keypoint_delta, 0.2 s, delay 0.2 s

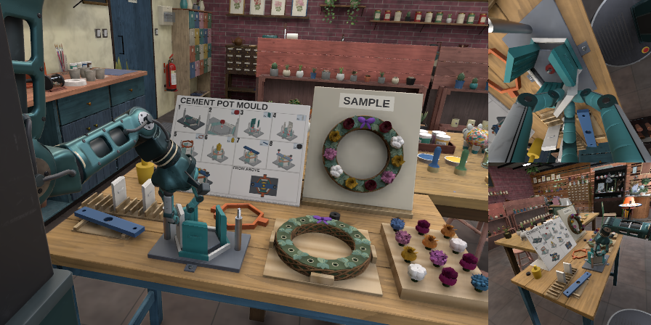R -137 415 705, -1 99 17, -94 5 -32, 10, tips 0 -18 152, 10 6 150, -10 6 150. Base. Camera 520, 1 37 93, 100 -4 0

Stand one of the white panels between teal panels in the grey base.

R504507500489501498509500505t500517491i496490495m503490496
